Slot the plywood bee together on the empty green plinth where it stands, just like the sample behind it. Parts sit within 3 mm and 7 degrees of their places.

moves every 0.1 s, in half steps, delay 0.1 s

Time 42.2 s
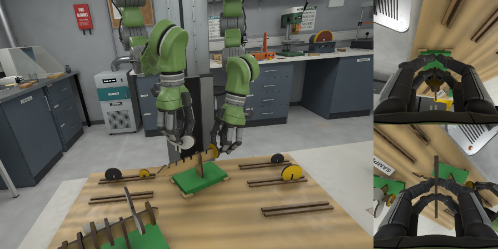C522 R492564382499600500574501568000t519493646i518509646m482508646r482493646e461517451 L521586398473595487545500411000t518509645i518493645m482489647r482507647e546526483

R584498521501534498500 Lt500481490i500526484m500531482r500469481
R563508517499530497500 Lt500477487i500531479m500537476r500464474
R539514511499522497500 Lt500485491i500522486m500529483r500471482
R517510506500512500500 Lt500492495i500513493m500520490r500480489
R504502502500504500500 Lt500499499i500503499m500511496r500489495
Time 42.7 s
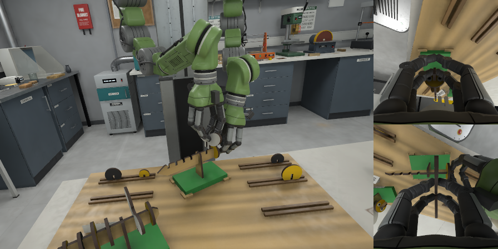C522 R509566386500600500588500547000t519493646i518509646m482508646r482493646e467518449 L521586398473595487545500411000t518506644i518496643m482490646r482506646e546526483

Lt500504501i500496501m500505498r500495498
Lr500495498
Li500497501
Lt500491496i500512494m500519491r500482491
Lt500481490i500526485m500531482r500469481
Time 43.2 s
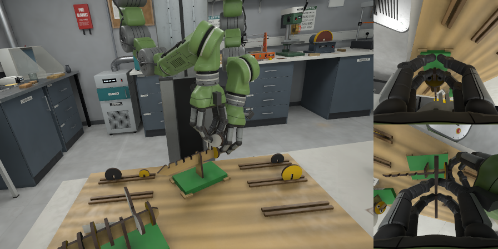C522 R509566386500600500589500545000t519493646i518509646m482508646r482493646e467518449 L521586398473595487545500411002t518510645i518492645m482489647r482507647e546526483

Lt500478487i500530479m500537476r500464474
Lt500485492i500521487m500529483r500471482
Lt500493496i500512494m500520490r500480489
Lt500500499i500502499m500511495r500489495
Lt500504501i500495502m500505498r500495498
Lr500495498
hold
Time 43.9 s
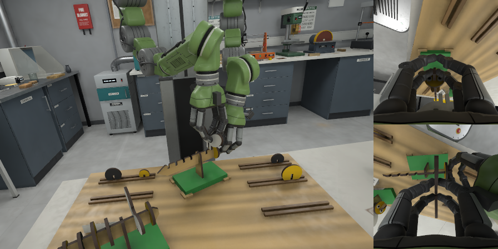C522 R509566386500600500589500545000t519493646i518509646m482508646r482493646e467518449 L521586398473595487545500411000t518509644i518494644m482489647r482507647e546526483

Lt500490496i500513494m500520491r500480490
Lt500480489i500527483m500532480r500468479
Lt500477487i500531479m500537475r500464474
Lt500485492i500521487m500529483r500471482
Lt500493496i500512494m500520490r500480489
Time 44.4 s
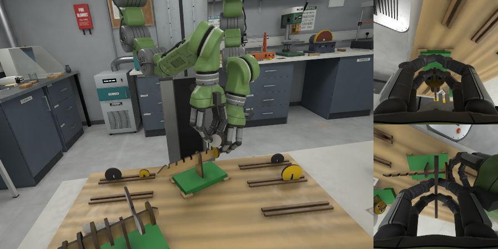C522 R509566386500600500589500545000t519493646i518509646m482508646r482493646e467518449 L521586398473595487545500411000t518506643i518496643m482490646r482506646e546526483

L499498502t501500500i500502500m500511496r500490496
Lt500504501i500496502m500505498r500496498
Lt500504501i500496502m500505498r500495498
hold
Lt500495498i500506497m500513494r500487494
Lt500484493i500521488m500526486r500474485
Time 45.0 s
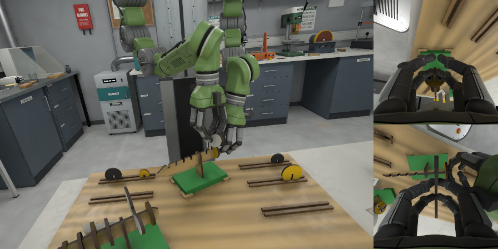C522 R509566386500600500589500545000t519493646i518509646m482508646r482493646e467518449 L521586398473595487545500411001t518510644i518493645m482489646r482507647e546526483

Lt500476487i500532478m500537476r500463474
Lt500482490i500525484m500533480r500468479
Lt500490495i500516492m500524488r500476487
Lt500497498i500506497m500514494r500486493
Lt500504502i500496502m500504499r500495499
Lt500504501r500495498
Lm500505498
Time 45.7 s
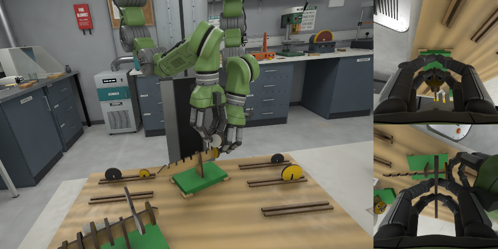C522 R509566386500600500589500545000t519493646i518509646m482508646r482493646e467518449 L521585398473595487545500411000t518509645i518493645m482489647r482507647e546526483

Lt500496498i500507497m500513494r500487494
Lt500485493i500521488m500527486r500474485
Lt500477487i500532478m500537476r500464474
R498500504 Lt500482490i500525484m500533480r500468479
R491504513499496497500 Lt500490494i500516491m500524487r500476486
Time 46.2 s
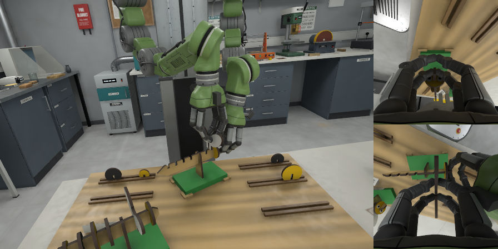C522 R509566386500600500589500545000t519493646i518509646m482508646r482493646e467519449 L521586398473595487545500411000t518506643i518496643m482490646r482506646e546526483

R484510526500492496500 Lt501497498i500506497m500514493r500485493
R484516526499490497500 Lt501504501i500496502m500504498r500495498
R488518519501494498500 Lt500504501i500495502
R495520509 Lt500503501r500495498
R498522504500498500500 Lt500494498i500507496m500515494r500486493
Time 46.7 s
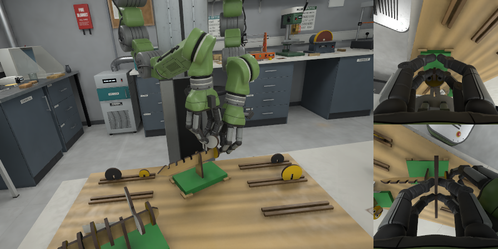C522 R506571391502600500587498550000t519493646i518509646m482508646r482493646e464522454 L521585398473595487545500411002t518510644i518492645m482488646r482507647e546526483

R502522501499498502500 Lt500483492i500523487m500528485r500473484
R501524503499500502500 Lt500477487i500532479m500537476r500464475
R498524504 Lt500483490i500524485m500532481r500468479
R498522504499500502500 Lt500490495i500514492m500523488r500477487
R499522502 Lt500498498i500505498m500514494r500487493
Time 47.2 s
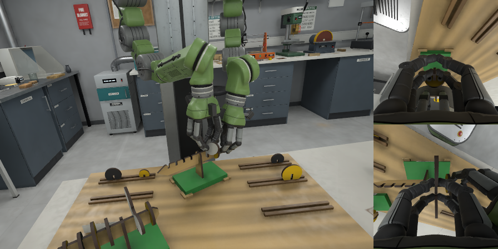C522 R507576391501600499586500551000t519494646i518509646m482508646r482493646e464524455 L521586398473596487545500411000t518506643i518496643m482490646r482506646e546526483

R499522502 Lt500504501i500496502m500505498r500495498
R498516504i500464475m500466477r500533478 Lt500504501i500496502r500495498
Li500496502m500505498
Lt500494498i500507497m500514494r500485493
R498506504 Lt500484492i500522487m500528485r500472483
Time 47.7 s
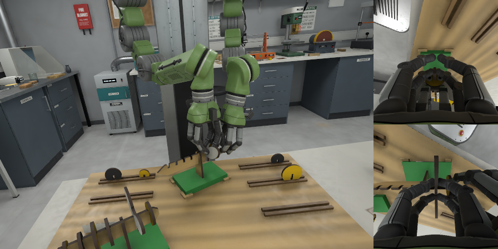C522 R507579391500600499586500551000t519493646i518509646m482508646r482493646e464525455 L521586398473596487545500411000t518509644i518493645m482489646r482507647e546526483

Lt500477487i500531478m500537476r500463474
Lt500483491i500524485m500532481r500468479
Lt500491495i500514492m500523488r500477487
Lt500498499i500505498m500513494r500486493
Lt500504501i500496502m500504498r500495498
Lt500504501i500496502
Lt500503501m500505498
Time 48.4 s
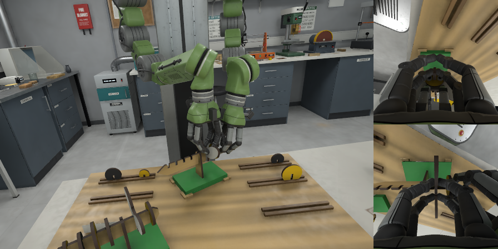C522 R507579391500600499586500551000t519493646i518509646m482508646r482493646e464525455 L521586398473596487545500411000t518508644i518494644m482489647r482507647e546526483

Lt500494498i500509496m500516493r500484492
Lt500483492i500523487m500529484r500471483
Lt500477487i500531479m500537476r500463474
Lt500484491i500522486m500530482r500470481
Lt500492495i500513493m500521489r500479488
Lt500499499i500503499m500511495r500488494
Lt500504501i500496502m500504498r500495498
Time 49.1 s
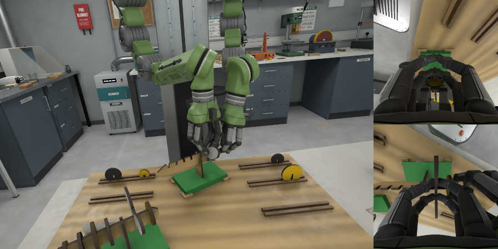C522 R507579391500600499586500551000t519493646i518509646m482508646r482493646e464525455 L521586398473596487545500411000t518507643i518496643m482490646r482506646e546526483

Li500495502m500505498
Rt500516491i500475486m500476487r500523487
R499502502t500504499i500494498m500494498r500506498 Lt500494498i500508496m500515494r500486493
R499500502t500499500i500501500m500501500r500499500 Lt500484492i500523487m500528485r500472483
Rt500499500i500501500m500501500r500499500 Lt500477487i500532479m500537476r500463474
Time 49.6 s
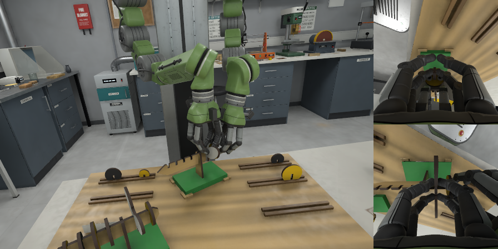C522 R507578391500600499586500551002t519492646i518510646m482509646r482491646e464524455 L521586398473595487545500411000t518507643i518495643m482490646r482507647e546526483

Rt500498499i500501499m500501499r500499499 Lt500483491i500524485m500531481r500468479
Ri500502500m500502500r500498500 Lt500490495i500514492m500523488r500477487
R498492504t500498500i500502500m500502500 Lt500498499i500505498m500513494r500486493
R498470504m500502500 Lt500504501i500496502m500504498r500495498
R492450503500498500500i500501500m500501500r500499500 Li500496502
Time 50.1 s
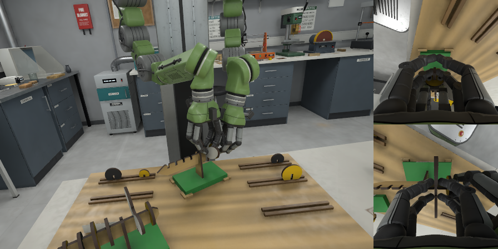C522 R507577391500600500586500551007t519489646i518512646m482511646r482489646e464524455 L521585398473595487545500411000t518507644i518495644m482490646r482506646e546526483

R470446502499486502500t500498500m500501500r500498500 Lt500503501
R442460504499476502500 Lt500494498i500507496m500515494r500486493
R414488505500470500500 Lt500484492i500522487m500528485r500473484
R398512506502468501500m500501500 Lt500477487i500531479m500537476r500464475
R393524506502468501500 Lt500483491i500524485m500532481r500468480
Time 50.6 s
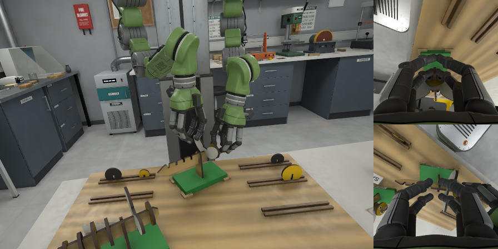C522 R489569392501600499573500568009t519487646i518513646m482513646r482487646e456522460 L521586398473595487545500411000t518506643i518496643m482490646r482506646e546526483

R394526504499468502500 Lt500490495i500515492m500523488r500477487
R396526505499468502500t500499501i500501501 Lt500498498i500505498m500513494r500486493
R395526507501468503500 Lt500504501i500496502m500504498r500495498
R393524506501470503500 Lt500504501i500496502r500495498
R394524504499470502500 Lm500505498
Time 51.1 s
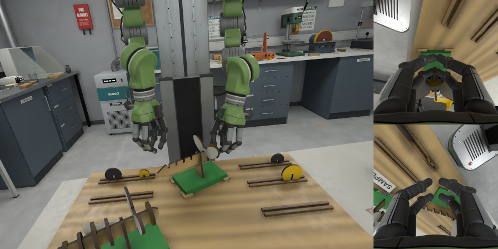C522 R463576392501600500552500585011t519486647i518514647m482513646r482487646e450523467 L521585398473595487545500411000t518509644i518494644m482489646r482507646e546526483

R396526505499468502500 Lt500494498i500507497m500515494r500486494
R398524506499468502500 Lt500483492i500522487m500528485r500473484
R407522506499472502500 Lt500477487i500531478m500537476r500464474
R426518504501478503500 Lt500483491i500524485m500532482r500469480
R458508503501488503500 Lt500491495i500515492m500523488r500477487
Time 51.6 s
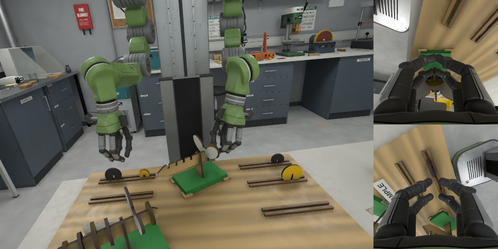C522 R435583393501600500525500597012t519486647i518514647m482513646r482487646e446523469 L520586398473595487545500411000t518506643i518496643m482490646r482506646e546526483

Lt500498499i500505498m500513495r500487494
Lt500504501i500496502m500504499r500495498
Lt500504501i500496502r500495498
R502500501 Lm500505498
Lt500495498i500508497m500515494r500486494
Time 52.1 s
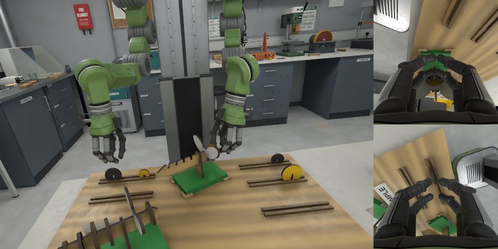C522 R433583393500600500524500597012t519486647i518514647m482513646r482487646e446523469 L521585398473595487545500411002t518510644i518492645m482489647r482507647e546526483

Lt500484492i500522487m500528485r500473484
Lt500477487i500531478m500537476r500463474
Lt500483491i500524485m500532481r500468480
Lt500490495i500514492m500523488r500477487
R500498500 Lt500498499i500505498m500513494r500486494
Lt500504501i500496502m500504498r500495498
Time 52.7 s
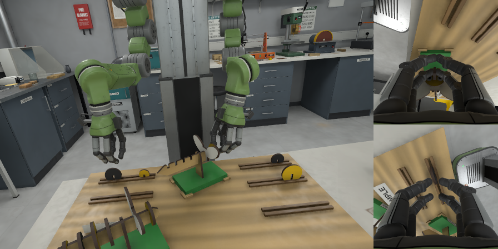C522 R433583393500600500524500597012t519486647i518514647m482513646r482487646e446523469 L520586398473595487545500411000t518506643i518495643m482490646r482506646e546526483

Li500496502
Lt500503501
Lt500494498i500508496m500515494r500486493
Lt500484492i500522487m500528485r500473484
Lt500477487i500531478m500537476r500464474
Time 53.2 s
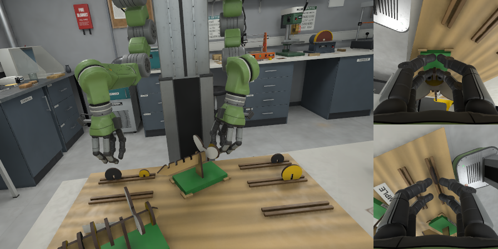C522 R433583393500600500524500597012t519486647i518514647m482513646r482487646e446523469 L520586398473595487545500411000t518508644i518495644m482489646r482506646e546526483

Lt500484491i500523485m500531481r500469480
Lt500491496i500514493m500522489r500478488
Lt500498499i500504498m500513495r500487494
Lt500504501i500496502m500504498r500495498
Lt500504501i500496502m500505498r500495498
hold
Lt500496499i500505498m500512495r500489495
Lt500485493i500520489m500525487r500475486
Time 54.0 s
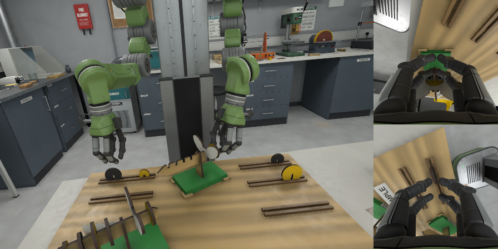C522 R433583393500600500524500597012t519486647i518514647m482513646r482487646e446523469 L520585398473595487545500411002t518510644i518492645m482489647r482507647e546526483

Lt500477487i500531478m500537476r500464475
R501498503500498500500t500498500i500502500m500502501r500498501 Lt500482490i500526483m500534480r500467478
R497502501500492500500t500496500i500504500m500505501r500495501 Lt500489495i500517491m500525487r500476486
R495508502500482500500r500495500 Lt500496498i500507497m500515493r500485492
R490514502500474500500m500503500 Lt500503501i500497502m500505498r500494498
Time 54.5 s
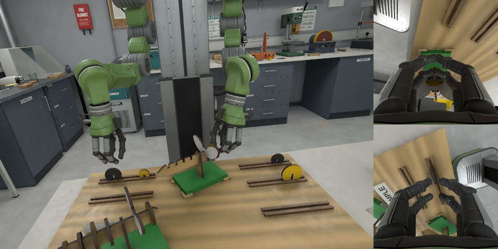C522 R433584393500600500520500598016t519484647i518516647m482516647r482484647e446523469 L520586398473595487545500411000t518506643i518496643m482490646r482506646e546526483

R488520501500470500500 Lt500504501i500496501r500495498
R488528501498472499500 Li500496501m500505498
R493536501498476499500 Lt500498499i500503498m500510496r500490495
R495536502499484502500 Lt500487494i500518490m500524488r500476487
R497530501 Lt500477487i500531480m500536477r500465476
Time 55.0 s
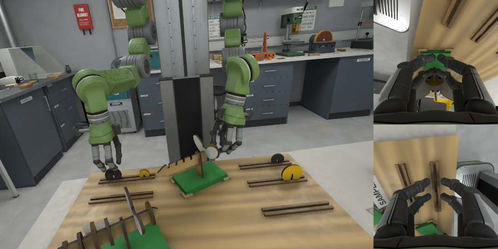C522 R430591393501600500495500600019t519482647i518518647m482518647r482482646e446525468 L520585398473595487545500411000t518509644i518494644m482489646r482507646e546526483

R501516503 Lt500481489i500527483m500535478r500466477
R501504503 Lt500488494i500517491m500526486r500475485
R501500503 Lt500495498i500508497m500516493r500484492
Lt500502501i500498502m500507498r500493498
Lt500504501i500496502m500505498r500495498
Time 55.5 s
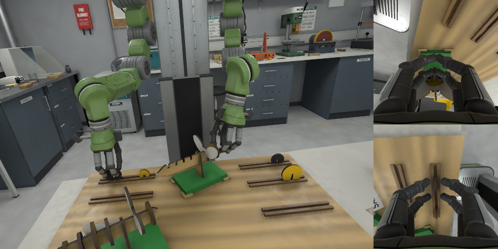C522 R430595393500600500494500600019t519482647i518518647m482518647r482482646e446526468 L520586398473595487545500411000t518507644i518495643m482490646r482506646e546526483

Lm500505498r500495498
Lt500499499i500502499m500510496r500490496
Lt500487493i500517490m500524487r500476486
Lt500478487i500530480m500536477r500465476
Lt500481490i500525483m500534479r500467478
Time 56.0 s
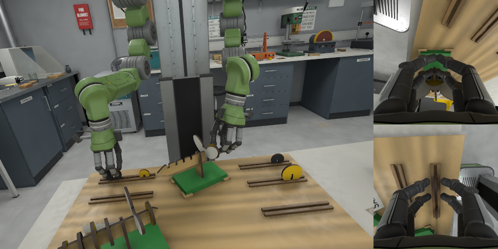C522 R430595393500600500494500600019t519482647i518518647m482518647r482482646e446526468 L520586398473595487545500411000t518507643i518496643m482490646r482506646e546526483

Lt500489495i500516491m500525487r500476486
Lt500497498i500506497m500515493r500485492
Lt500504501i500496502m500506498r500494498
Lt500504501i500495502m500505498r500495498
hold
Lt500495498i500507497m500514494r500486493
Lt500484493i500522488m500528485r500473484
